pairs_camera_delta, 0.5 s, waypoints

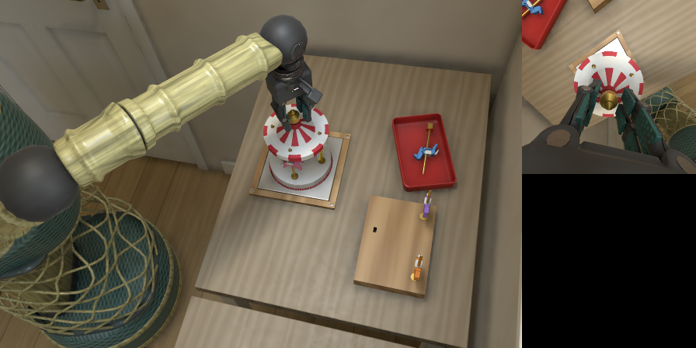R 70 -130 1175, 13 48 87, -89 43 -11, 37. Camera 1177, -15 -49 -86

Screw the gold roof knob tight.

position x=-1 y=+0 z=+0 rotation rx=-8.4 ry=-30.2 rz=-54.7
